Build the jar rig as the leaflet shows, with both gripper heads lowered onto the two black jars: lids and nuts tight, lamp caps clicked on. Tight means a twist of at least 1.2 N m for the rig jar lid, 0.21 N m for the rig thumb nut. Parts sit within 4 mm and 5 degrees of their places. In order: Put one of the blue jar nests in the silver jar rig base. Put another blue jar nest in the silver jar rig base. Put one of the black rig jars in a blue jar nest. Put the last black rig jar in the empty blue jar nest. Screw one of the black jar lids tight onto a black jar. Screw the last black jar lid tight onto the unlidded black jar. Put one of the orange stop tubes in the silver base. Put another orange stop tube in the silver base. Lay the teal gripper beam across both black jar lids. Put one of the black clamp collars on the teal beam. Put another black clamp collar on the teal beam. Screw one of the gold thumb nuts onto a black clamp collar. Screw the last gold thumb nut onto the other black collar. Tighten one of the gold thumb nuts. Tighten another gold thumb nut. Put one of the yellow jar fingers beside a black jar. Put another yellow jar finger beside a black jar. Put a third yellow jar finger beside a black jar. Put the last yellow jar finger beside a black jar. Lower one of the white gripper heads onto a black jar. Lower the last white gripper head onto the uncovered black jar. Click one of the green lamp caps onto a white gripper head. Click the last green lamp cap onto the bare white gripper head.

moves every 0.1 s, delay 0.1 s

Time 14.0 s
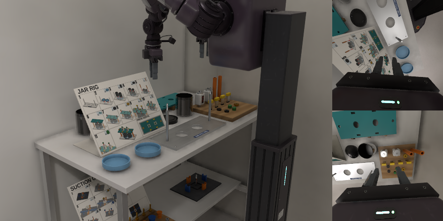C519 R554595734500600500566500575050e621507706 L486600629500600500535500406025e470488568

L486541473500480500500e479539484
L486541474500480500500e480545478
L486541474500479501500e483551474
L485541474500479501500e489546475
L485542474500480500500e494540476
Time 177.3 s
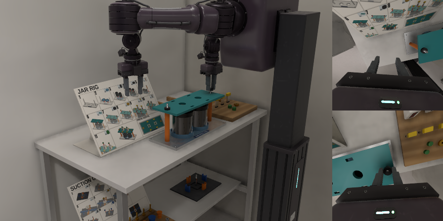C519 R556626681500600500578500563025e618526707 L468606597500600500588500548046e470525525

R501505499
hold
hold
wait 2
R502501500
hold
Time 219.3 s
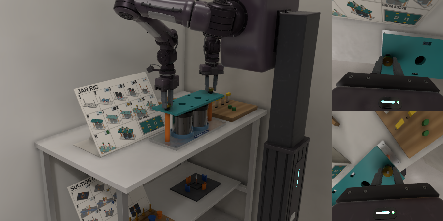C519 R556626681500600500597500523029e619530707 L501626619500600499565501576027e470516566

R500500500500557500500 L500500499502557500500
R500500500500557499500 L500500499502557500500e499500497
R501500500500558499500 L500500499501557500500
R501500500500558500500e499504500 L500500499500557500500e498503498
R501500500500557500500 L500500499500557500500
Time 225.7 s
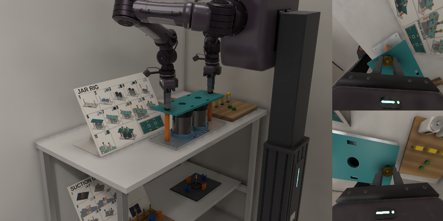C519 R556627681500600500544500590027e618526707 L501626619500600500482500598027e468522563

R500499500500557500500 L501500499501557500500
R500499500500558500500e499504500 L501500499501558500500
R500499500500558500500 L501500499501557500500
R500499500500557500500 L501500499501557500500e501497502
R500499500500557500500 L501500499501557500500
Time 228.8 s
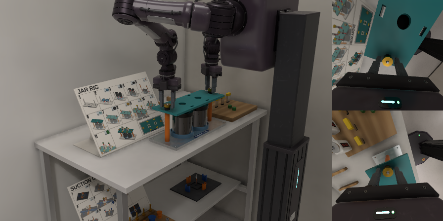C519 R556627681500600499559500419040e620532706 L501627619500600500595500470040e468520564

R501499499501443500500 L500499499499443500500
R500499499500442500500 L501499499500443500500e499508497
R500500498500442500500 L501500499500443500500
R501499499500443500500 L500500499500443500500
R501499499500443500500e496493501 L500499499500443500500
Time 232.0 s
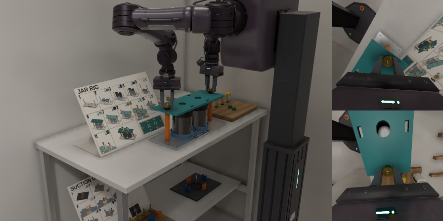C519 R556627681500600500433500575029e616523707 L501627619500600500404500526027e467528561

R500500499500552500500 L500499499501555500500
R500500499500553500500 L501499499501555501500e502487507
R500500499500553500500 L501499499501555501500
R500500499500553500500 L501499499501556500500
R500500500500553500500 L501499499501556500500
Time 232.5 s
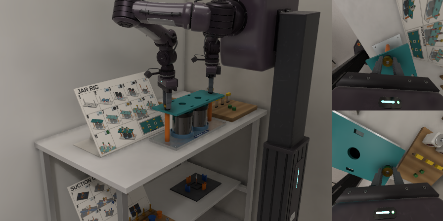C519 R556627681500600500528500596029e618526707 L501627619500600500476501597027e468522563

R500500499500553500500 L501499499501555500500e503488506
R500500499500553500500e498503500 L501499499501555500500
R500500499500553500500 L501499499501555500500
R500500499501553500500 L501499499501555500500e501496502
R500500499500554500500 L501499499501556500500
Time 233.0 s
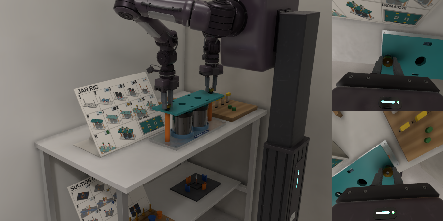C519 R556627681500600500596500528027e619529707 L501627619500600499573501569027e470516567

R500500498500551500500 L501499498501552500500e500499500
R500500499500533500500 L500499498501532500500
L500499498501512500500
hold
hold
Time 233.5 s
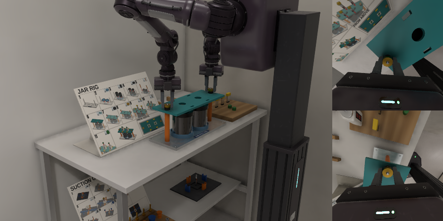C519 R556627682500600500592500461029e620531707 L501627620499600500600501505027e470515567

R500499498500515500500 L500499498500515500500
R500499498500527500500 L500499498500527500500e500501500
R500499499500519500500 L500499498500519500500
L500499498500507500500
hold
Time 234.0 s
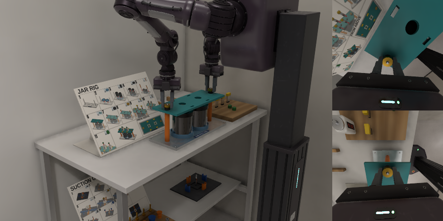C519 R556627681500600500580500440027e620532706 L501627620500600500598500481027e470515567

hold
R500499499501517500500e496499500 L500499498500516500500
R500499499501529500500 L500499498500528500500e499505499
R500499499500521500500 L500499498500520500500
hold
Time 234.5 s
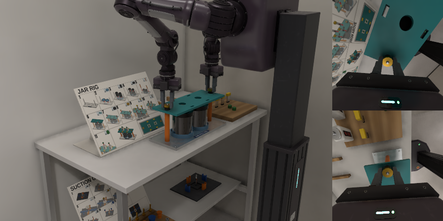C519 R556627681500600500566500425029e620532706 L501627619500600500592500460027e470516567

R499499499500503500500 L500499499500503500500
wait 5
L500499498
hold
hold
L499499498500515500500
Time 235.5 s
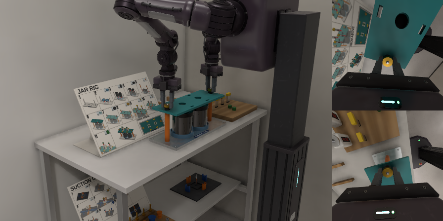C519 R556627681501600500561499420029e620532706 L501627619500600500589500455027e470516566

L500499498500528500500
L499499498500521500500
hold
L500499498500503500500
hold
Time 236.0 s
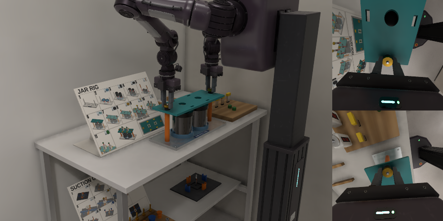C519 R556627681501600500560499420029e620532706 L501627619500600500575500434027e470515567

L500499499500505500500
L500499499500517500500
L500499499501527500500e499505498
L500499499501521500500
hold
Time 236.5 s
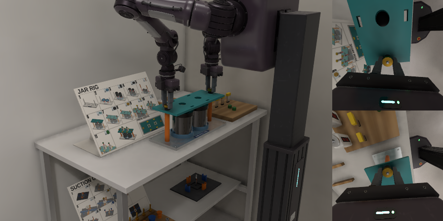C519 R556627681501600500560499420029e620532706 L501627619500600500558500418028e470515567

hold
R499499499500500501515 L500499499500502500514
R499499499500500501514
hold
hold
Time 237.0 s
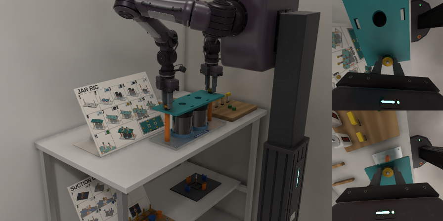C519 R556627682500600500560500420042e620532706 L501627619500600500555500416028e470516566

R501500498
L500499498
R501498499 L500498498500500500500
R501492499 L500492498500499500500
R501485501501496500503 L497485498500496500500
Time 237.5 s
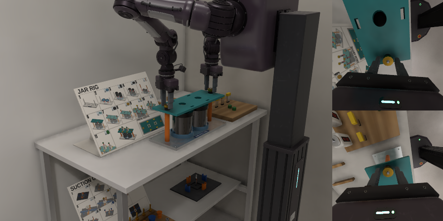C519 R556627682500600500560500420043e620532706 L501627619500600500554500416042e470515566

R502480511501482500500e503484501 L484477497500483500500
R504480521500468500500e509479499 L471473495500469500500
R505489527500459500500 L461476494500460500500
R505503529500455500500 L455481493499454500500
R505516531500453500500 L453484493499452500500
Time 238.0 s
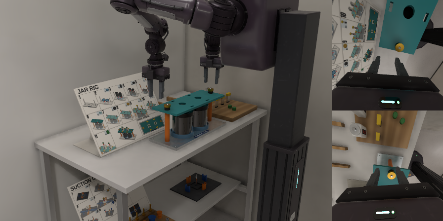C519 R558619690500600500588500453046e625525706 L489615618500600500584500445042e468511555

R505525532500453500500 L453485494500452500500
R505529531501453500500 L453486493500451500500
R506529530501453500500 L454486493500452500500
R506529530501453501500 L455486493500453500500
R506528527500457501500 L459488493500456500500
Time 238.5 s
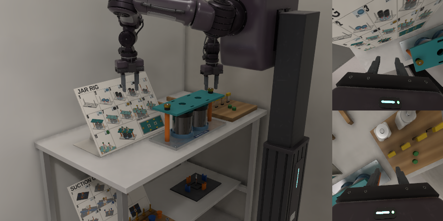C519 R560632708501600500592500539046e626528706 L463607615501600500593499535042e468513545

R504522517500472500500 L472497495499470501500
R501516507501488500500 L486505497499485501500
R500508502501496501500 L495505498500494501500
hold
hold
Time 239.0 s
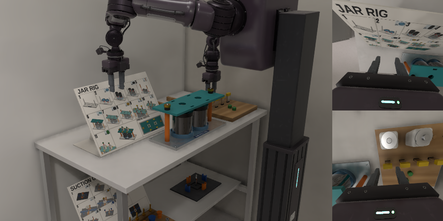C519 R562644717500600500566500575046e622531706 L449606614500600500566500576042e467515544

hold
hold
hold
hold
L501500499
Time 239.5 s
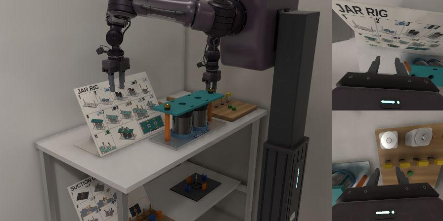C519 R562644716500600500566500575046e623531706 L449606614500600500566500575042e467515544

hold
L502500499
R501499499
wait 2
R501504499
R501509499
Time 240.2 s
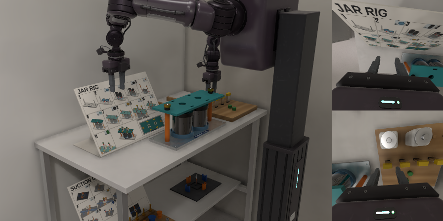C519 R562644716500600500566500575046e623531706 L450606614500600500566500575042e467515544

R501515499e487506501
R501519499e486506500 Le501498504
R501516499500501500500
R501511498
hold
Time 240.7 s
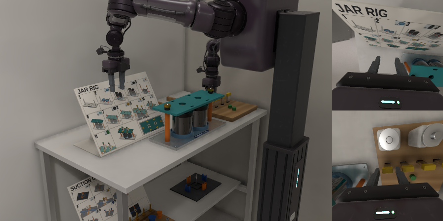C519 R562652716500600500566500575046e619534706 L450606614500600500566500575042e467514545

R501500499
hold
hold
R500500499500500500472
hold
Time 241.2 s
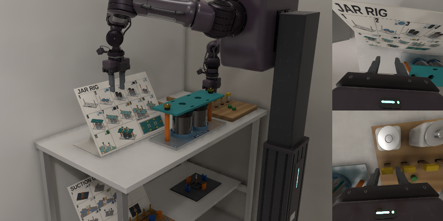C519 R562653716500600500567500575046e618535706 L450606614500600500566500575042e467514545

hold
hold
hold
hold
R501497499
R501490499
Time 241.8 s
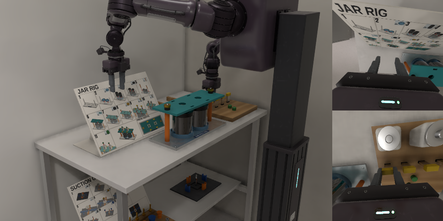C519 R562653716500600500567500575031e618535706 L450606614500600500566500575042e467514545

R500480499
R499465498
R498453495 L501499498
R493449489
R488450482
